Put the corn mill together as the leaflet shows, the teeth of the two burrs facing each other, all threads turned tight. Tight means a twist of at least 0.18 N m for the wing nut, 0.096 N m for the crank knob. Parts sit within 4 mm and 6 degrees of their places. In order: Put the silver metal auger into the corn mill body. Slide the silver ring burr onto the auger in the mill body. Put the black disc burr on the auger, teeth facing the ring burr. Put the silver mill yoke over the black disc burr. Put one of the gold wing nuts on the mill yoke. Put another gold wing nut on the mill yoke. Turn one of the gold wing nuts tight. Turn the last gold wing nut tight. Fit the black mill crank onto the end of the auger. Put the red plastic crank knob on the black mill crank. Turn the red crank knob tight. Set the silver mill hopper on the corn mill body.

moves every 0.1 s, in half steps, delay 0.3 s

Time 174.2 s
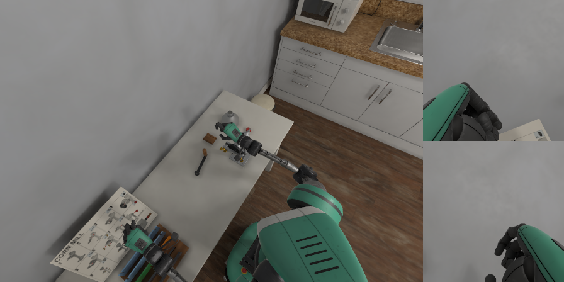C559 R486735403434558547462420546018t517523606i517570608m506543574r490540566l479539560e598773352 L394733288441553561551583477000t521456580i517452624m506456575r490460566l478461559e479783207

R453576446499502462500
R451580449499500462500
R449586455496498462500
R450588460495496464500
R449590468492492464500
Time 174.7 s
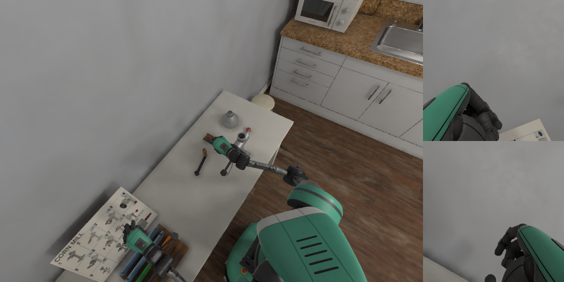C559 R477751390459576551442436550018t517523606i517570608m506543574r490540566l479539560e584775353 L394733288441553561551583477000t521456580i517452624m506456575r490460566l478461559e479783207

R447590474492490464500e446494492
R447592481489490464500e445490494
R450590488489488464500
R451588496488488466500
R450584503489486467500
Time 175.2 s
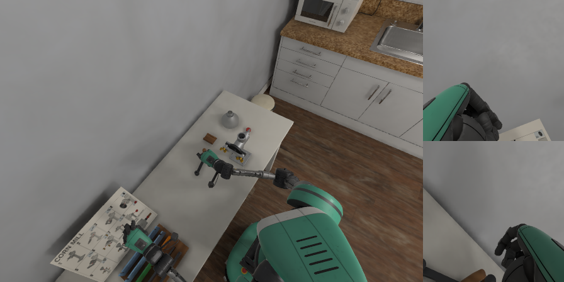C559 R465774381484588545423461550018t517523606i517570608m506543574r490540566l479539560e569775350 L394733288441553561551583477000t521456580i517452624m506456575r490460566l478461559e479783207

R450582510487486468500
R455574514487484470500
R472546511491490481500
hold
hold
